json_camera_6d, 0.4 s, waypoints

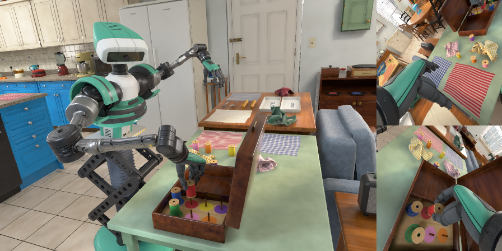R 5 189 863, 9 95 31, 58 -30 75, 24, tips 15 25 124, 24 62 125, 6 64 125, -10 43 56, -22 42 51. L 128 -222 1439, 9 94 32, -56 -22 80, 96, tips 15 12 123, 21 -106 124, 4 -106 125, -13 -107 122, -28 -104 102. Base. Camera 564, -9 -94 -32
{"right": {"position": [0.005, 0.189, 0.863], "rotation": [-0.809, -0.117, 0.576, 0.582, -0.303, 0.755], "gripper": 0.024, "thumb": [0.015, 0.025, 0.124], "index": [0.024, 0.062, 0.125], "middle": [0.006, 0.064, 0.125], "ring": [-0.010, 0.043, 0.056], "little": [-0.022, 0.042, 0.051]}, "left": {"position": [0.128, -0.222, 1.439], "rotation": [-0.826, 0.246, -0.507, -0.557, -0.216, 0.802], "gripper": 0.096, "thumb": [0.015, 0.012, 0.123], "index": [0.021, -0.106, 0.124], "middle": [0.004, -0.106, 0.125], "ring": [-0.013, -0.107, 0.122], "little": [-0.028, -0.104, 0.102]}, "base": [0.000, 0.000, 0.000]}

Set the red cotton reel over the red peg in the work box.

{"right": {"position": [0.004, 0.197, 0.865], "rotation": [-0.801, -0.127, 0.586, 0.593, -0.304, 0.745], "gripper": 0.009, "thumb": [0.017, 0.039, 0.121], "index": [0.022, 0.054, 0.124], "middle": [0.006, 0.059, 0.123], "ring": [-0.010, 0.044, 0.055], "little": [-0.021, 0.041, 0.052]}, "left": {"position": [0.127, -0.222, 1.440], "rotation": [-0.824, 0.250, -0.507, -0.559, -0.218, 0.800], "gripper": 0.096, "thumb": [0.015, 0.012, 0.123], "index": [0.021, -0.106, 0.124], "middle": [0.004, -0.106, 0.125], "ring": [-0.013, -0.107, 0.122], "little": [-0.028, -0.104, 0.102]}, "base": [0.000, 0.000, 0.000]}
